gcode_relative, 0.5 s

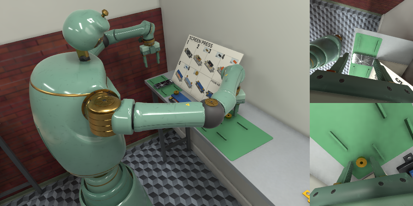R 622 -206 22, 0 1 -100, -90 44 1, 48. L 499 326 137, 0 0 -100, 100 -1 0, 71. Base. Camera 54 -760 646, 30 77 -57, 89 -44 -13

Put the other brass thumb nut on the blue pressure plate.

T1 G91 G1 X-0.8 Y0.0 Z0.2 A0.0 B0.0 C0.0 S18.2
